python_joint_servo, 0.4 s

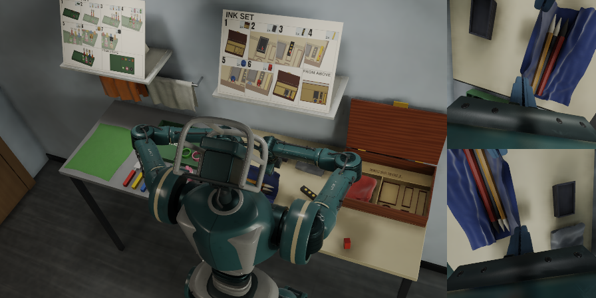R joints 81 12 -96 96 68 -77 -1, 443 37 88, 21 9 -97, 98 -4 20, 2. L joints 83 50 -98 114 71 -69 -23, 445 172 92, 21 -11 -97, -98 0 -21, 2. Torso joints 428. Base. Camera -568 -419 1512, 56 36 -75, 39 -91 -15
right.servo_j([1.407, 0.217, -1.679, 1.676, 1.190, -1.338, -0.023])
right.gripper.move(0.002)
left.servo_j([1.442, 0.873, -1.714, 1.995, 1.238, -1.206, -0.393])
left.gripper.move(0.002)
torso.move(0.428)
base.move(0.000, 0.000, 0.000)

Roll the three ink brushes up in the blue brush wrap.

right.servo_j([1.404, 0.224, -1.697, 1.728, 1.137, -1.337, 0.032])
right.gripper.move(0.000)
left.servo_j([1.439, 0.893, -1.733, 2.045, 1.175, -1.190, -0.347])
left.gripper.move(0.000)
torso.move(0.430)
